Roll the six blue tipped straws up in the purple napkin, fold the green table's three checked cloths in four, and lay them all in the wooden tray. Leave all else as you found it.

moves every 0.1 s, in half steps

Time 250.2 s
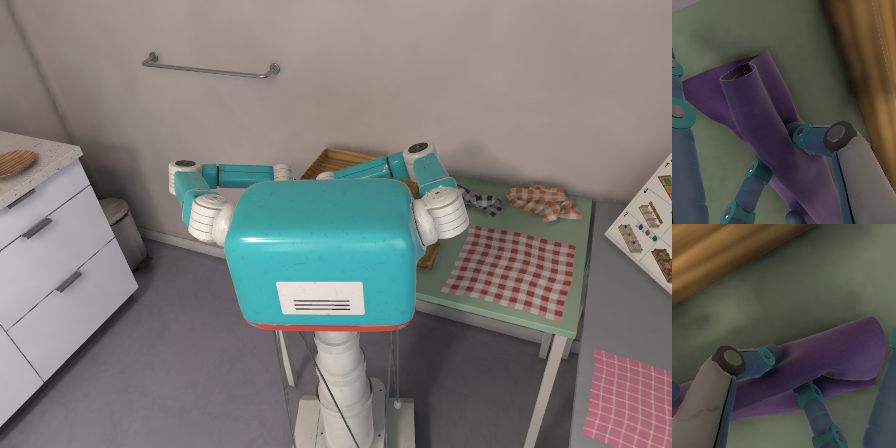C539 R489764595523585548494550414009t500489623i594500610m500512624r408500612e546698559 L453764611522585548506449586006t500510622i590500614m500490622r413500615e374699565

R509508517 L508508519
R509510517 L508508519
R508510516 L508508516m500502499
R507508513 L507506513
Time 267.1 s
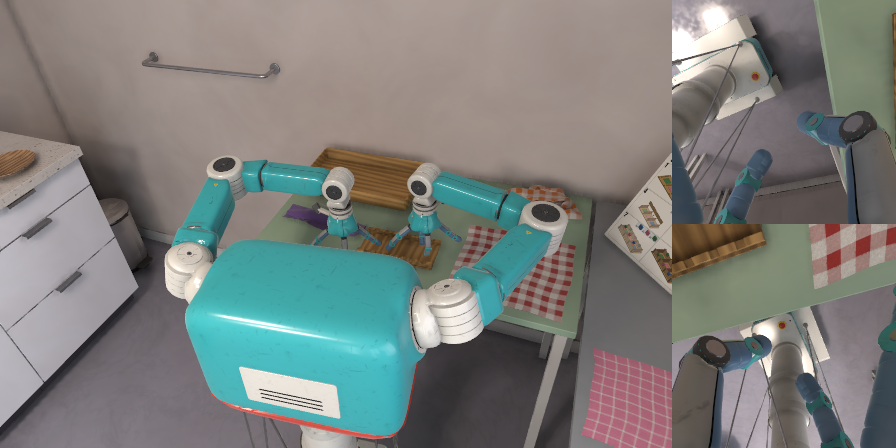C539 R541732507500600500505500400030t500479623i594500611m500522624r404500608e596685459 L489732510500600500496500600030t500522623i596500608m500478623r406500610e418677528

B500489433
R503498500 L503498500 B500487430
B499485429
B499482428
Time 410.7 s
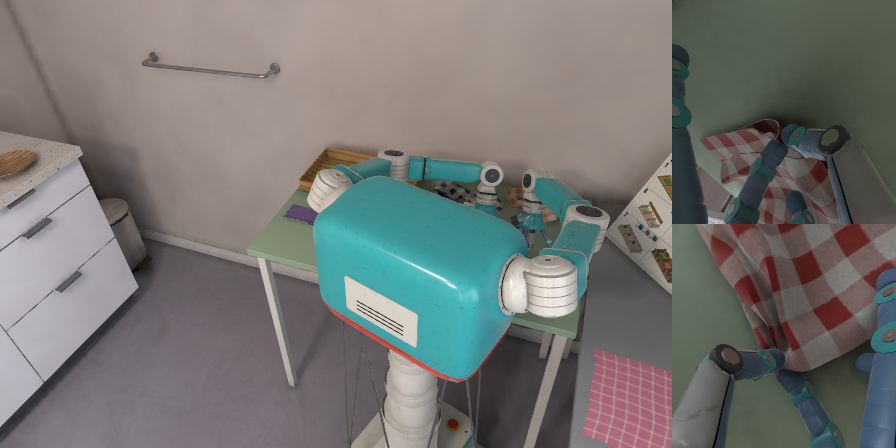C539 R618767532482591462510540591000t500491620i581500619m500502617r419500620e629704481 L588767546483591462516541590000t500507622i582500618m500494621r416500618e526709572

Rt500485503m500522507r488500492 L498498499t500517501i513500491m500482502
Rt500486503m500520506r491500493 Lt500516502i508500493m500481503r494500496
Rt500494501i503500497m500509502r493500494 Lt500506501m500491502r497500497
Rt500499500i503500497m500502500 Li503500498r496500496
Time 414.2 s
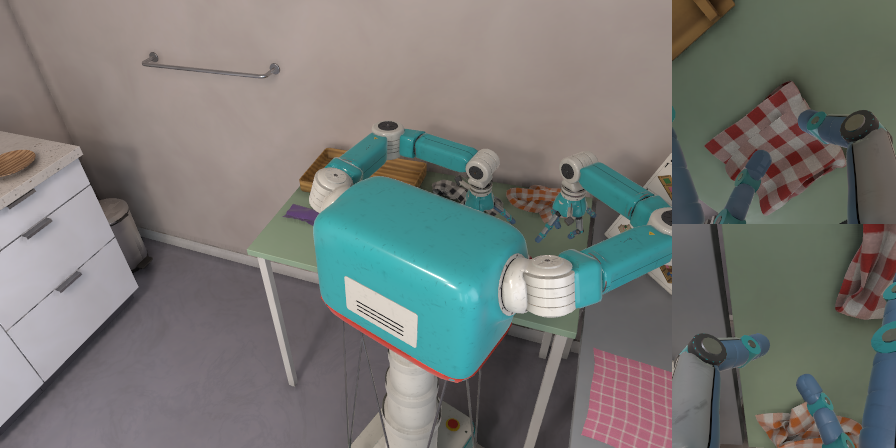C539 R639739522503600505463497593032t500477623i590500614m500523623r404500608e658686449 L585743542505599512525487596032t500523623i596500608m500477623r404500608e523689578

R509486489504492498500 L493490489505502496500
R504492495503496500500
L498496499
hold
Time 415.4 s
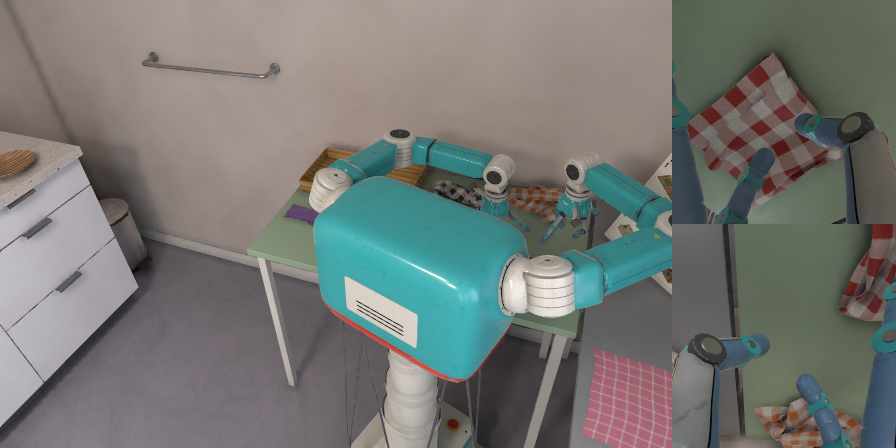C539 R640737520504600508458494591032t500477623i590500614m500523623r404500608e659685446 L596750539501600504526496597027t500520623i593500611m500480622r403500608e532694572

L552536492486500505500i503500497
L542538492489500504500
L529542495492500501500i503500497
L515546497496500499500
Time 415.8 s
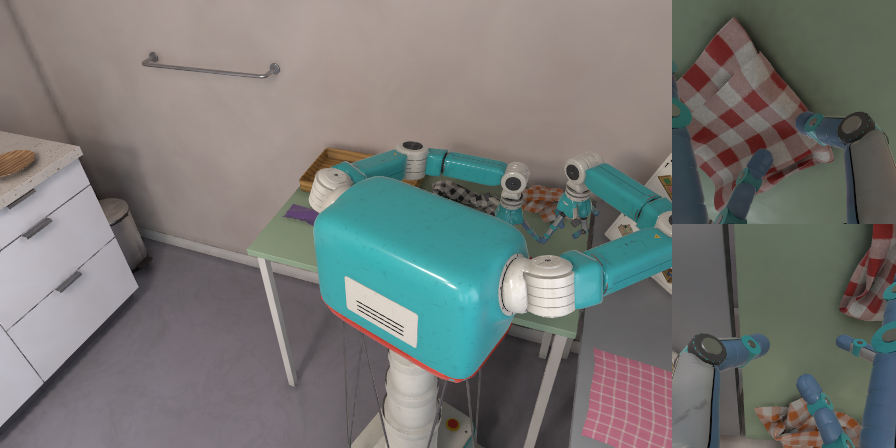C539 R640737520504600508458494591032t500477623i590500614m500523623r404500608e659685446 L605760537497600495526506596028t500521623i593500611m500479623r405500609e538700564

L504548498e507520488
L498538499
L498526499500500500500
L498512499
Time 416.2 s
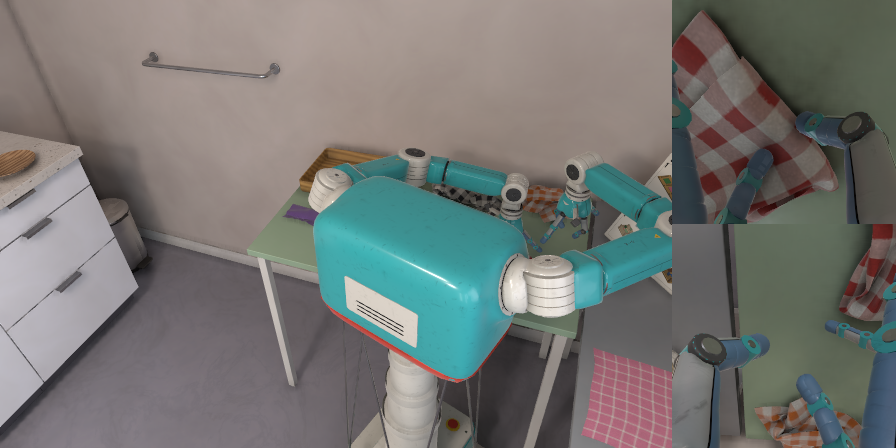C539 R640737520504600508458494591032t500477623i590500614m500523623r404500608e659685446 L606769537497600494526507596028t500521623i593500611m500479623r405500609e539704562

hold
hold
L498498499
L498500499
L498502499
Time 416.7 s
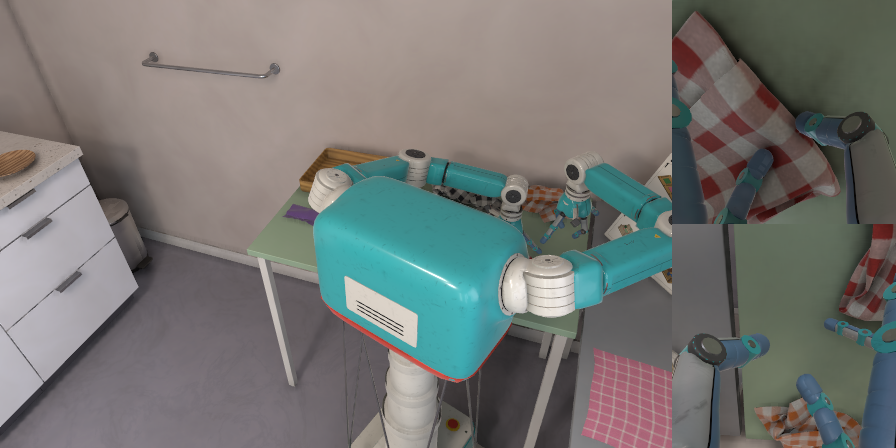C539 R640737520504600508458494591032t500477623i590500614m500523623r404500608e659685446 L606769537497600494526507596028t500521623i593500611m500479623r405500609e539704561

L498502499
L498502499
L500502497
L500504497
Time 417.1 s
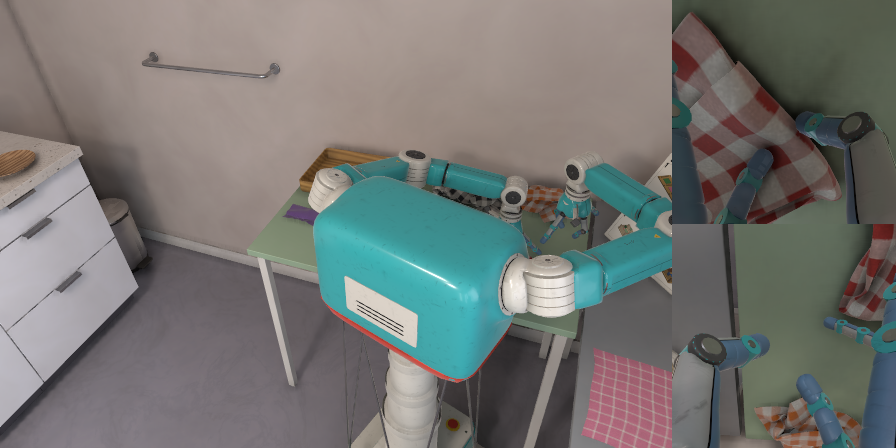C539 R640737520504600508458494591032t500477623i590500614m500523623r404500608e659685446 L606771537497600494526507596028t500521623i593500611m500479623r405500609e539705561

L498504499
L498502499
L498502499
Lt500501500
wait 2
L498502496t500496500i503500497m500504500r499500499
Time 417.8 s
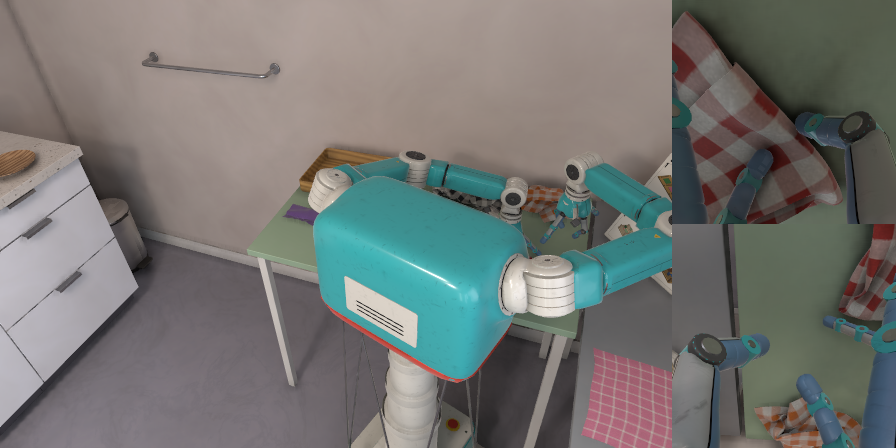C539 R640737520504600508458494591032t500477623i590500614m500523623r404500608e659685446 L606771537497600494526506596028t500520623i593500611m500479623r405500609e539705561

L496502492
L495502486m500504500
L497502488t500496501m500504501
L497500488m500503501
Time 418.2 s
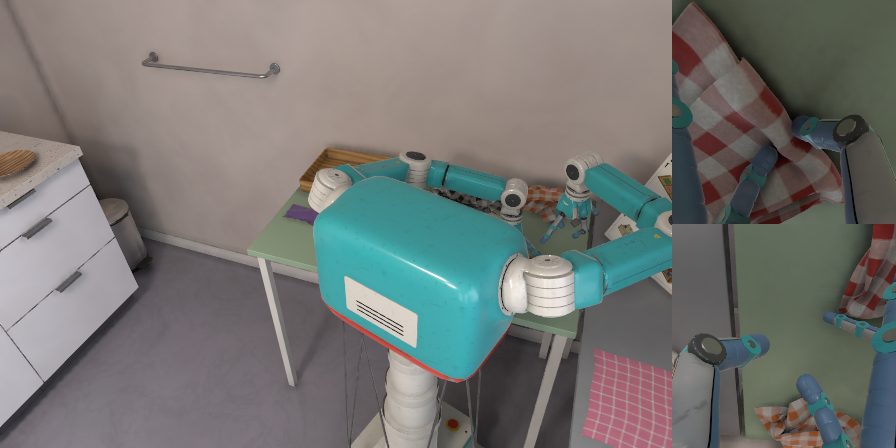C539 R640737520504600508458494591032t500477623i590500614m500523623r404500608e659685446 L606772536497600494526506596019t500517623i593500612m500484622r405500610e539705561

L495502486t500496501m500503501
L496502489t500494499m500504500
Lt500494499m500505500
Lt500494499m500505500
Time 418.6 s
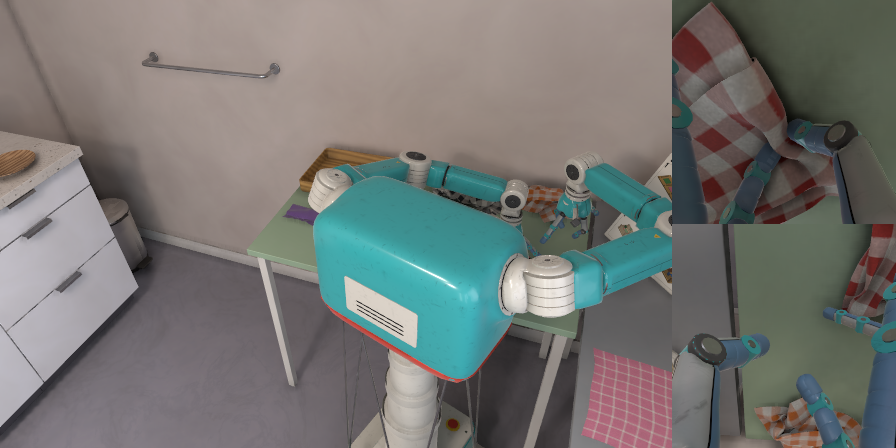C539 R640737520504600508458494591032t500477623i590500614m500523623r404500608e659685446 L605771534497600494526506596011t500512624i593500612m500488623r405500610e539706561

Lt500494499m500504500
Lm500505500
Lt500494499m500499500
Lt500497499m500502499
Lt500485490i502500498m500520487r500500499
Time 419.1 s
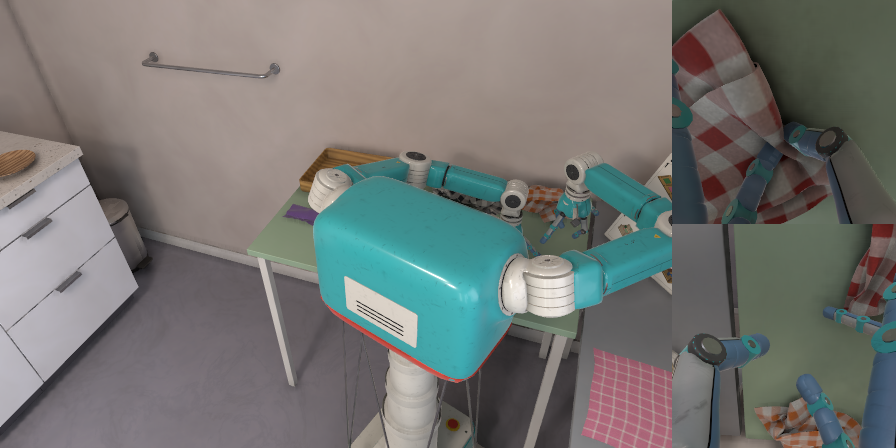C539 R640737520504600508458494591032t500477623i590500614m500523623r404500608e659685446 L605771534497600494526507596005t500508624i593500612m500490623r405500610e539706561

Lt500474480i499500500m500535471r502500502
Lt500469471i497500502m500541457r505500504
L497500498i497500503m500539459r505500504
Li498500502r505500504
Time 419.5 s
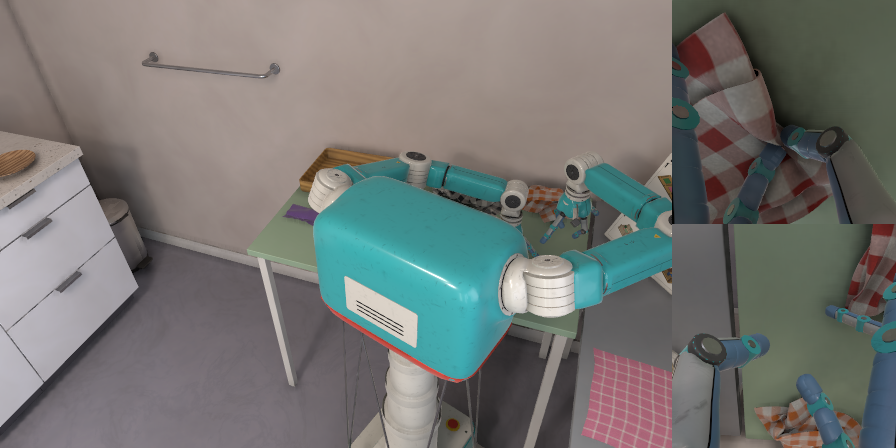C539 R640737520504600508458494591032t500477623i590500614m500523623r404500608e659685446 L605771534497600494526507596000t500506623i587500616m500493621r410500614e539706561

Li498500501r505500503
L498494499
L498490496503502500500i499500501r503500502
L496482495r505500503
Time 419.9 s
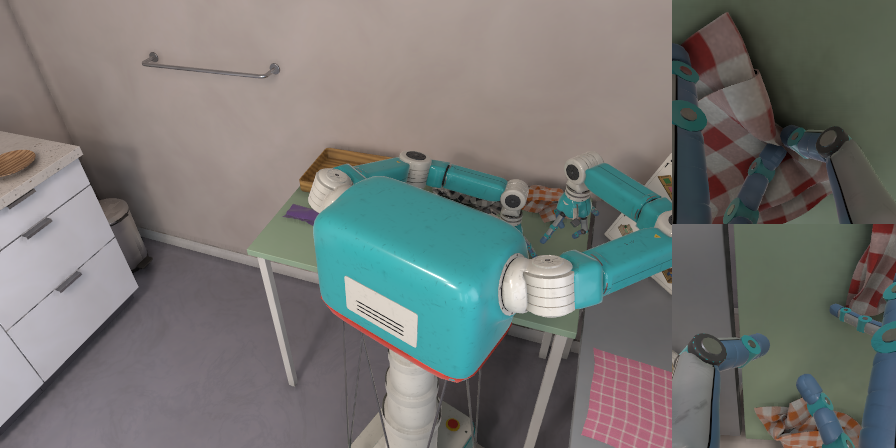C539 R640737520504600508458494591032t500477623i590500614m500523623r404500608e659685446 L605771534497600495526506596000t500506623i582500619m500493621r415500617e539705561

L495474494503502500500
L495466494504502498500r503500502
L498460493504502498500r502500501
L498460493504502498500
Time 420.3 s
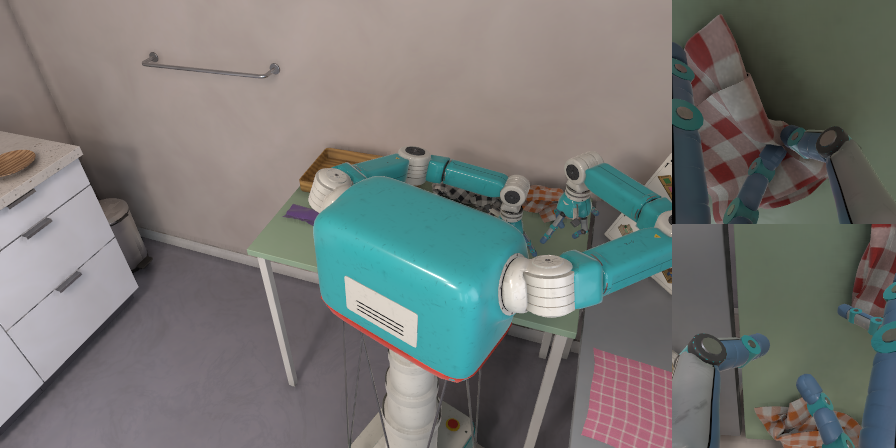C539 R640737520504600508458494591032t500477623i590500614m500523623r404500608e659685446 L605764532498600497528503596000t500506623i584500618m500493621r419500620e539702562

L495464494504502498500
L496470495504502498500r501500500
L496476495503502500500r502500501
L498484496r502500501
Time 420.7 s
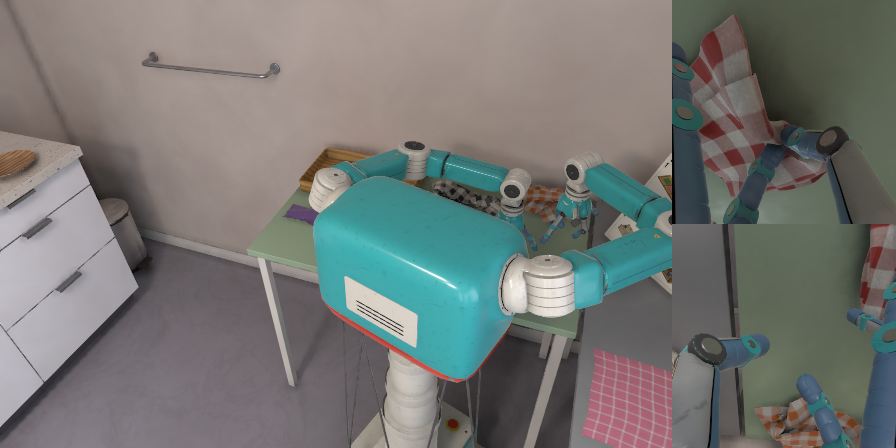C539 R640737520504600508458494591032t500477623i590500614m500523623r404500608e659685446 L604758532500600500529500596000t500506623i584500618m500493621r421500621e539698563

Lr503500501
Lr502500501
hold
Lr501500500
L498496499
L497490498
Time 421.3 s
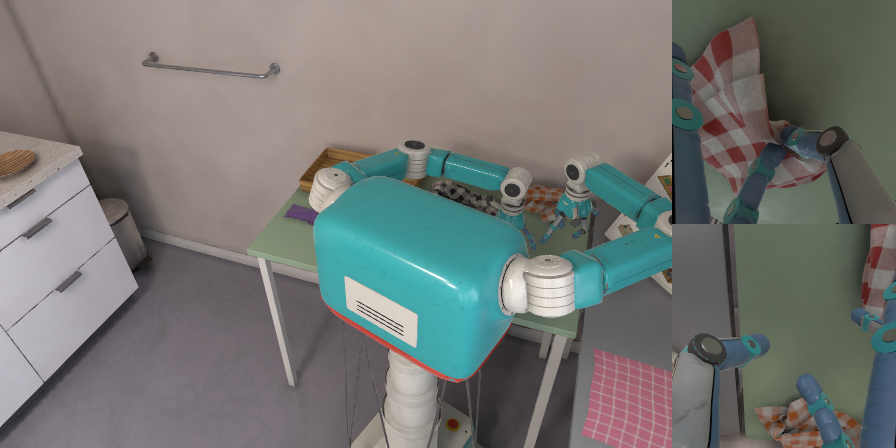C539 R640737520504600508458494591032t500477623i590500614m500523623r404500608e659685446 L604757531499600500529500596000t500506623i584500618m500493621r425500622e539698563

L496484495
L496474492
L495464491
L493458489
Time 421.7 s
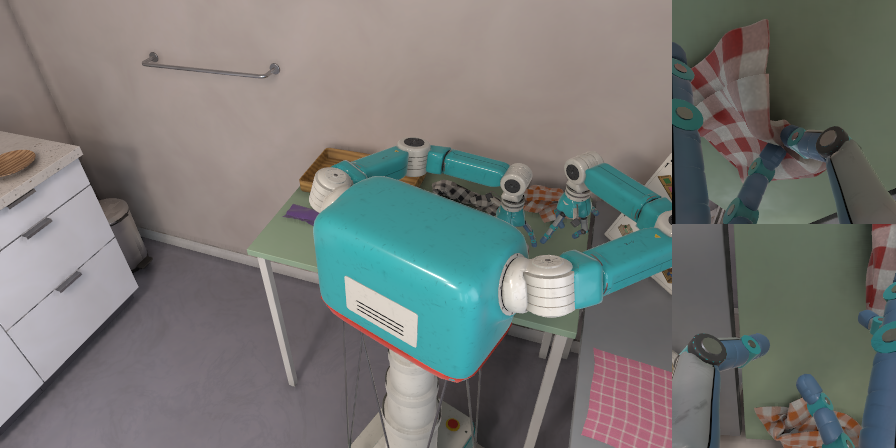C539 R640737520504600508458494591032t500477623i590500614m500523623r404500608e659685446 L604753530499600500529500596000t500506623i584500618m500493621r425500622e539695564

L491454488
L491452485
L491450485
L491450488
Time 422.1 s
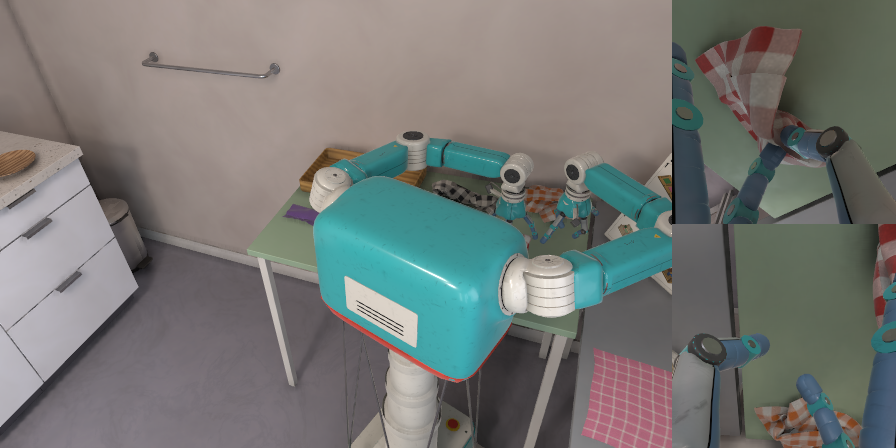C539 R640737520504600508458494591032t500477623i590500614m500523623r404500608e659685446 L602742528500600500529500596000t500506623i584500618m500493621r425500622e540690564

L490452490
L491452493503500500500
L490454497504500498500e496468505
L488454503505500496500
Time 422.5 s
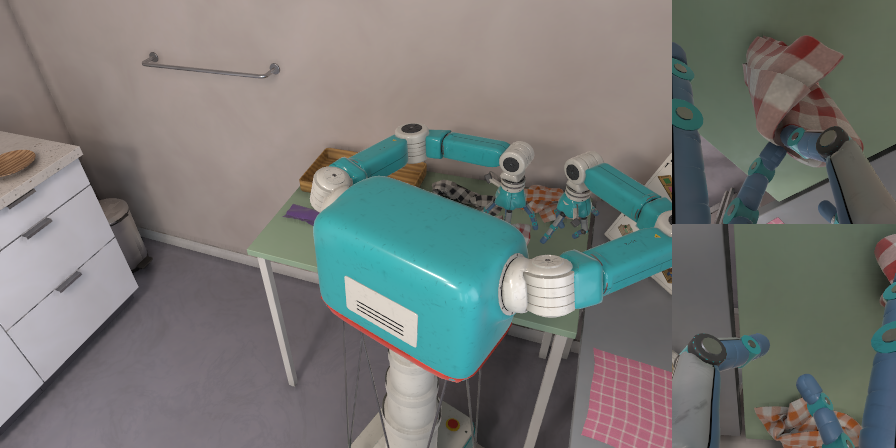C539 R640737520504600508458494591032t500477623i590500614m500523623r404500608e659685446 L600732526500600502529498596000t500506623i584500618m500493621r425500622e539684565

L485454509507500498500
L485456513507500498500
L485456516508500496500
L482458519509500495500
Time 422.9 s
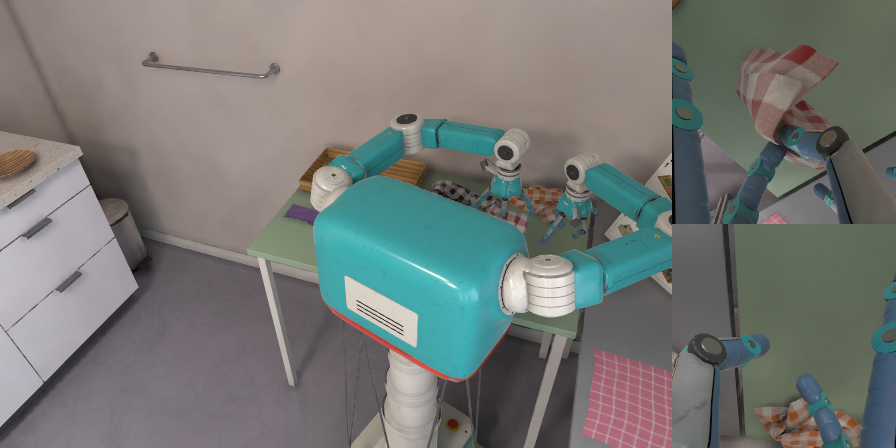C539 R640737520504600508458494591032t500477623i590500614m500523623r404500608e659685446 L597723530503600507529492595000t500506623i584500618m500493621r425500622e537678568

L481462521511500496500
L479468524510500497500
L478474526508500496500
L475480529508500496500
